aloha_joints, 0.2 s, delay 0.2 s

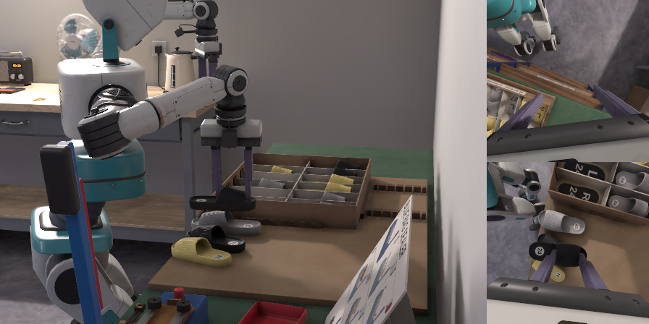R joints 80 104 -62 124 -73 99 -44, 281 -429 143, 4 10 -99, 92 -39 0, 54. L joints -27 132 48 106 128 -91 43, 393 272 250, 0 0 -100, 0 100 0, 128. Torso joints 300. Base. Camera -129 -1939 626, 27 93 -26, 96 -28 -1
[-0.476, 2.296, 0.835, 1.845, 2.235, -1.590, 0.744, 1.00, 1.393, 1.821, -1.075, 2.167, -1.268, 1.731, -0.768, 0.43, 0.300, 0.000, 0.000, 0.000]

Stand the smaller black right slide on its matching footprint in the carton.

[-0.476, 2.296, 0.835, 1.844, 2.236, -1.590, 0.743, 1.00, 1.367, 1.447, -1.004, 2.171, -1.333, 1.777, -0.345, 0.38, 0.300, 0.000, 0.000, 0.000]
